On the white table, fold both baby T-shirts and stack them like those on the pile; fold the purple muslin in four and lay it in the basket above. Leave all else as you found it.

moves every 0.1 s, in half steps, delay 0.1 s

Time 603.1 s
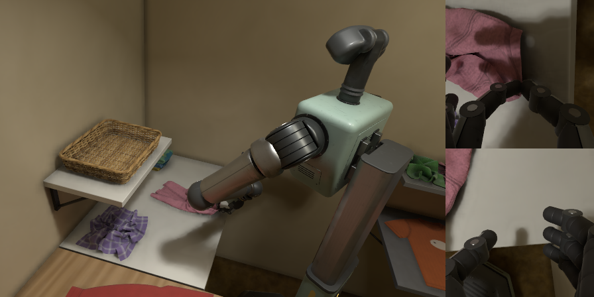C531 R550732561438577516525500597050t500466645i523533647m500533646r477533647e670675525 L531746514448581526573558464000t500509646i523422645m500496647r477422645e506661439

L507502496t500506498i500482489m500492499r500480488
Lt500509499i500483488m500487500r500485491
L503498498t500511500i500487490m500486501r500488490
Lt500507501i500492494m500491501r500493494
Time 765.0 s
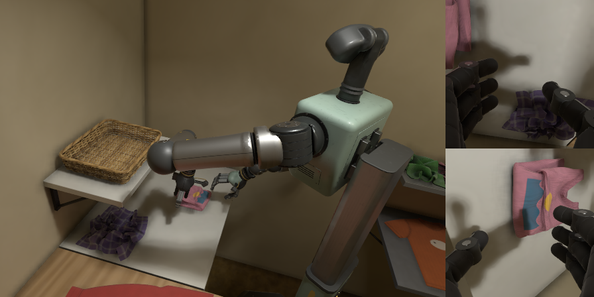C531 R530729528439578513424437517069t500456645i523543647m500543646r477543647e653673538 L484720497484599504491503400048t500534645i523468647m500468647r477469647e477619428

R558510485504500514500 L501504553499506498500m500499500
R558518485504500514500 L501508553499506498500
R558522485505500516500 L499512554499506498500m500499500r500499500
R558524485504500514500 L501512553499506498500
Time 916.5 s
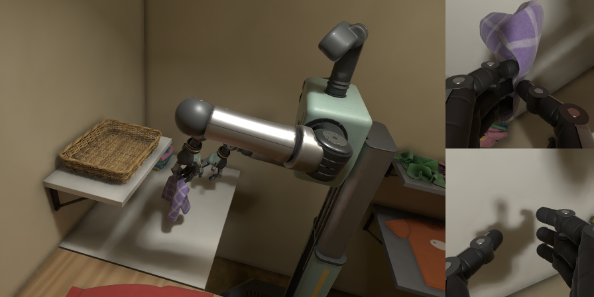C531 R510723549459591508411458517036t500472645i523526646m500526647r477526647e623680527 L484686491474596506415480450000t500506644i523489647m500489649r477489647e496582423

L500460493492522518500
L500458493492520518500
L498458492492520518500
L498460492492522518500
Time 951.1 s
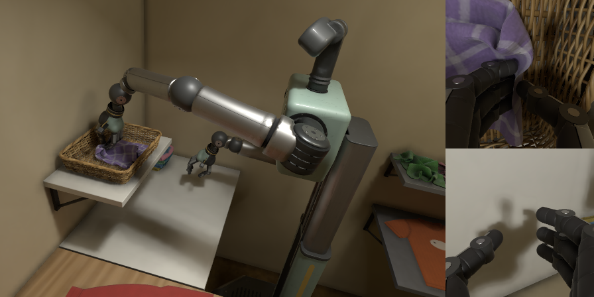C531 R497723553459591508411458517036t500472645i523526646m500526647r477526647e609680531 L407663503467594509409466523000t500505644i523489647m500488649r477489647e488579450

hold
hold
Lt500507500
hold
Lt500507500
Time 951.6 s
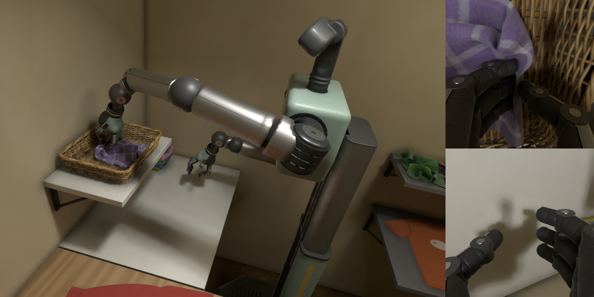C531 R497723552459591508411458517036t500472645i523526646m500526647r477526647e609680531 L407663503467594509409466523000t500508644i523489647m500491648r477489647e488579450

Lt500509500
Lt500509500
Lt500510500
Lt500511501
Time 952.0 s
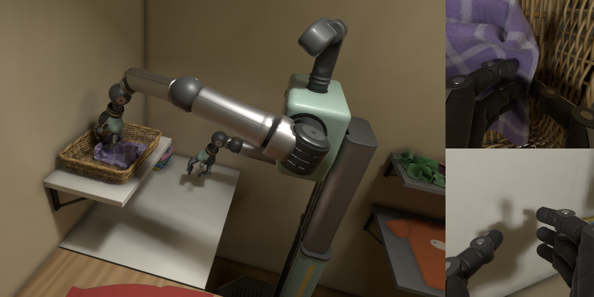C531 R497723552459591508411458517036t500472645i523526646m500526647r477526647e609680531 L407663503467594509409466523000t500519645i523489647m500501644r477489647e488579450

Lt500511500
Lt500508500
hold
hold
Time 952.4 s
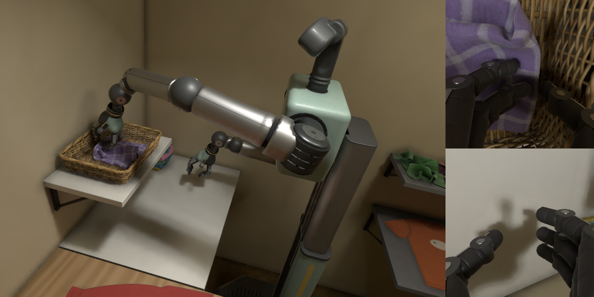C531 R497723552459591508411458517036t500472645i523526646m500526647r477526647e609680531 L407663503467594509409466523008t500530645i523489647m500504642r477489647e488579450

hold
hold
L507488496t500493500i500489500m500480504r500489500
L511476496t500496500i500486500m500473504r500486500
L513472495t500501500i500484500m500470503r500484500
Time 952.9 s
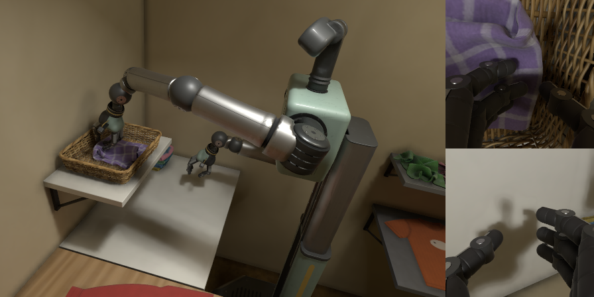C531 R497723553459591508411459517036t500472645i523526646m500526647r477526647e609680531 L407662503467594509409466523015t500529645i523484647m500496645r477484647e488578449

L513474495t500506500i500486500m500478501r500486500
L511476496t500510500i500487500m500483500r500487500
L510474494t500511500i500488500m500486500r500488500
L511476491497500499500t500512500i500488500m500487500r500488500
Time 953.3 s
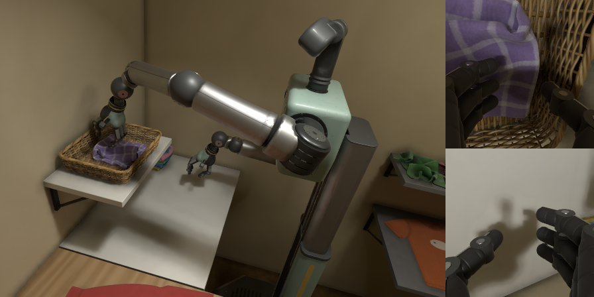C531 R497723552459591508411458517036t500472645i523526646m500526647r477526647e609680531 L409656502467594509409466523048t500534645i523467647m500468646r477467647e488574447

L511478487t500513500i500488500m500487500r500488500
L513480486500500500500t500513500i500488500m500488500r500488500
L512480484t500513500i500488500m500488500r500488500
L512480484t500513500i500488500m500488500r500488500
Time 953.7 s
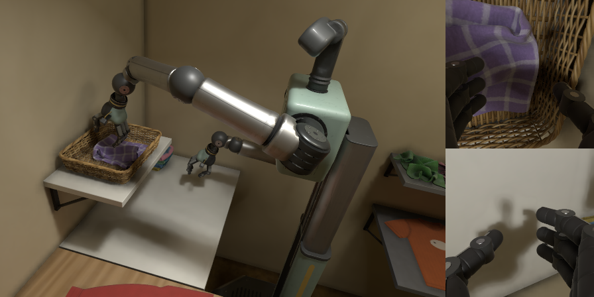C531 R497723553459591508411458517036t500472645i523526646m500526647r477526647e609680530 L411652500467594508409466523077t500548645i523453647m500453647r477453647e488570444

L513480486t500510500m500491500r500491500
L512480484
L511480487
L513480486
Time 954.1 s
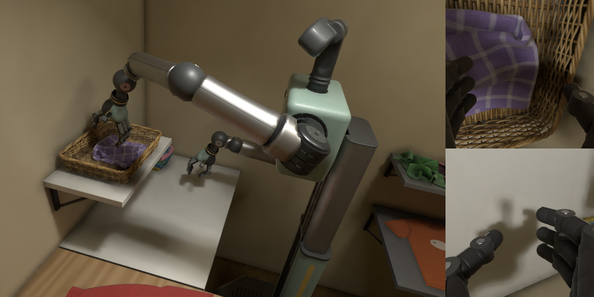C531 R497723552459591508411458517036t500472645i523526646m500526647r477526647e609680530 L413648497467594508409466523097t500558645i523443647m500443647r477443647e488566439

L512480484m500499500
L512482481
L513484479
L515484478
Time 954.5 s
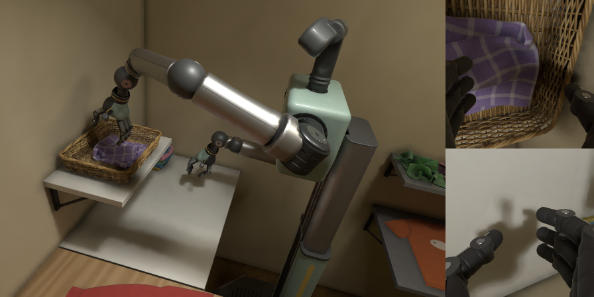C531 R497723552459591508411458517036t500472645i523526646m500526647r477526647e609680530 L415644494467594508409466523099t500559645i523443647m500442647r477442647e488563434

L515482478
L516484479
L516486479
L516484479
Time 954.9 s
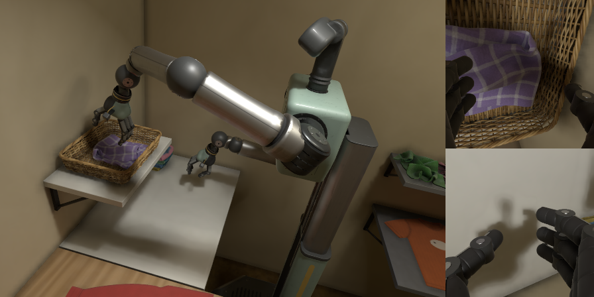C531 R497723552459591508411458517036t500472645i523526646m500526647r477526647e609680530 L418641490467594508409466523099t500559645i523443647m500442647r477442647e489559428

L513482479
L513484479
L515484478
L516484479
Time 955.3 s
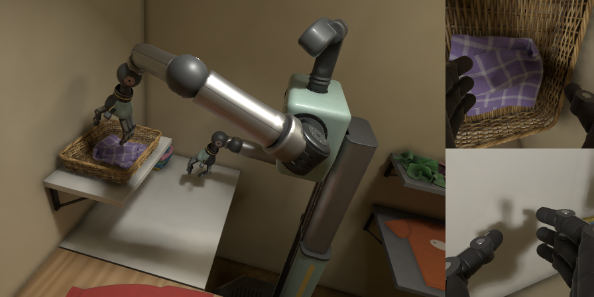C531 R497723552459591508411458517036t500472645i523526646m500526647r477526647e609680530 L420638486467594508409466523099t500559645i523443647m500442647r477442647e489557423

L516484479
L516484479
L513484479
L513484479
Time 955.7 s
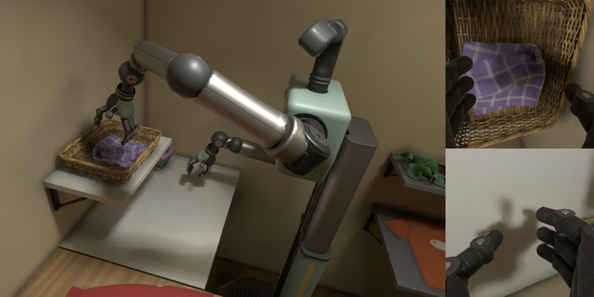C531 R497723552459591508411458517036t500472645i523526646m500526647r477526647e609680530 L423635481467594508409466523099t500559645i523443647m500442647r477442647e490554417

L516484479
L516484479
L514484480
L509490488
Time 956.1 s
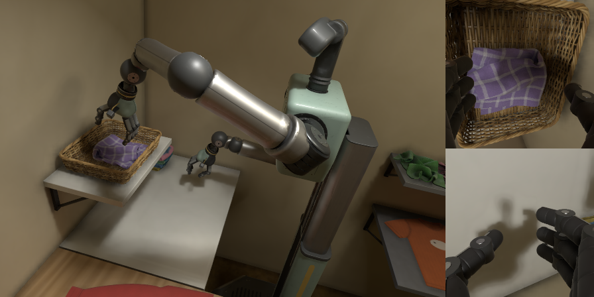C531 R497723552459591508411458517036t500472645i523526646m500526647r477526647e609680530 L426632477467594508409466523099t500559645i523443647m500442647r477442647e492552412

hold
hold
hold
hold
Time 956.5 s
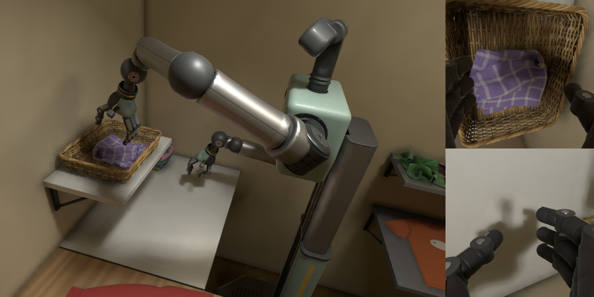C531 R497723552459591508411458517036t500472645i523526646m500526647r477526647e609680531 L426631476467594508409466523099t500559645i523443647m500442647r477442647e492551410

hold
L504496500
hold
L503498501
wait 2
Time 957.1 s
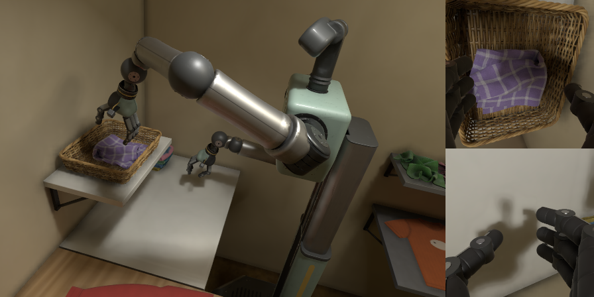C531 R497723552459591508411458517036t500472645i523526646m500526647r477526647e609680531 L426631476467594508409466523099t500559645i523443647m500442647r477442647e492551410

hold
L506502506502488499500t500496500i500502500m500503500r500502500
L507506512505474497500t500493500i500505500m500506500r500506500
L506508515506468494500t500490500i500508500m500509500r500509500
L505508516506468494500t500495500i500498500m500499500r500499500
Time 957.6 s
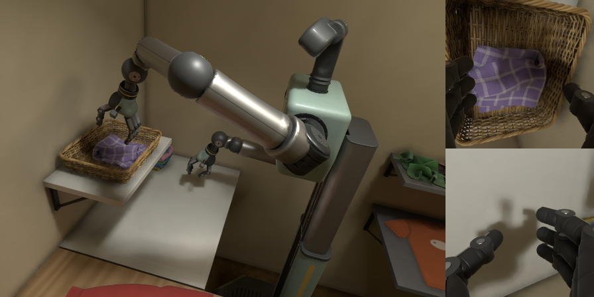C531 R497723552459591508411458517036t500472645i523526646m500526647r477526647e609680531 L427632477468594507407467514094t500556645i523445647m500445647r477444647e492552412

L506508515507468496500i500500499m500501500r500501500
L506508515507470496500t500505500i500500499m500501500r500501500e497506527
L505508513507468496500t500501500i500503500m500504500r500504500e501500530
L505508513507468496500t500497500i500505500m500504500r500504500e499502531
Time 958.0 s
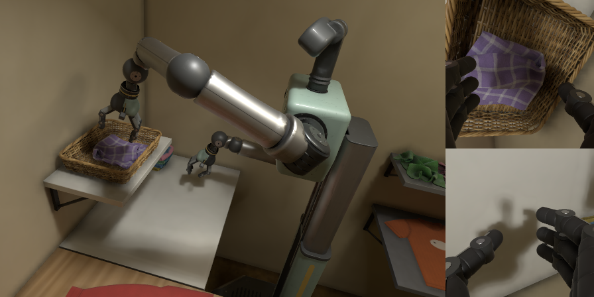C531 R497723552459591508411458517036t500472645i523526646m500526647r477526647e609680531 L427634481470595504405471490087t500553645i523447647m500448647r477448647e491554418

L508508514506470494500i500505500m500505500r500504500e497508527
L505508513506470494500t500496500i500505500r500504500e499506531
L505508513507468496500e503502529
L505508513507470496500t500498500e501506525
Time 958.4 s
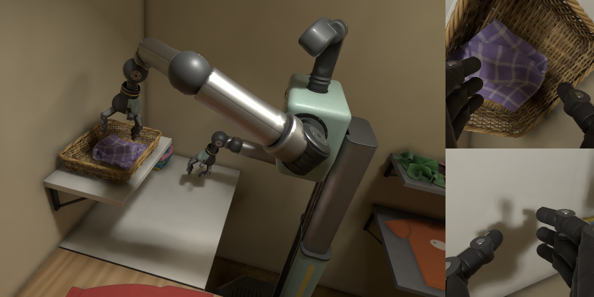C531 R497723552459591508411458517036t500472645i523526646m500526647r477526647e609680531 L428636484473596502409476466080t500550645i523452647m500453647r477452647e491554423

L508508514507470496500t500497500i500502500m500502500r500502500
L505508513507468496500t500490500i500506500m500506500r500505500
L505508513506468494500t500499500i500501500m500501500r500500499e499510526
L505508513506470494500i500499500m500499500r500499500e502506527
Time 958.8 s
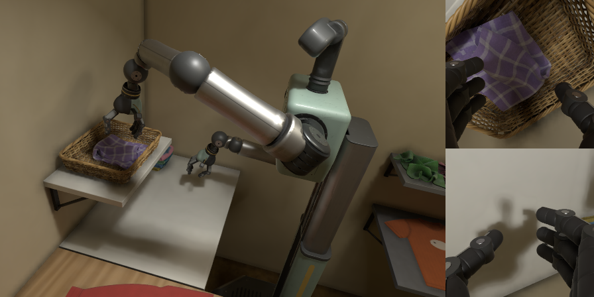C531 R497723552459591508411458517036t500472645i523526646m500526647r477526647e609680530 L429638487476597501419480445074t500547645i523455647m500455647r477455647e490556428

L505508513507470496500e501506522
L506508510507470496500r500499500
L507508512509468495500
L507508512508468493500e499514522
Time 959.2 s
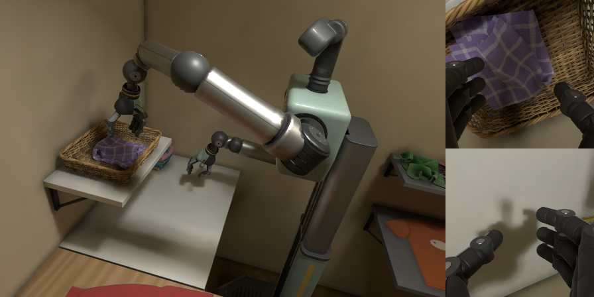C531 R497723553459591508411458517036t500472645i523526646m500526647r477526647e609680531 L429640490479598501433486427075t500547645i523455647m500455647r477454647e490557432

L505508513506470494500e503506526
L505508513507470496500e501508525
L505508513507468496500
L507508512507468496500
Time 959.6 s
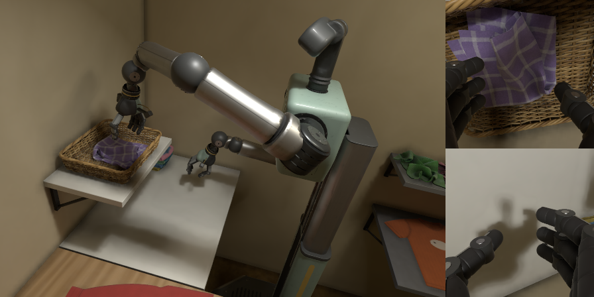C531 R497723552459591508411458517036t500472645i523526646m500526647r477526647e609680531 L430642493483599502452493413075t500548645i523455647m500455647r477454647e490559436

L507508512507470496500e499512519
L506508510506472494500e503506521
L503502505503482498500
L503500501
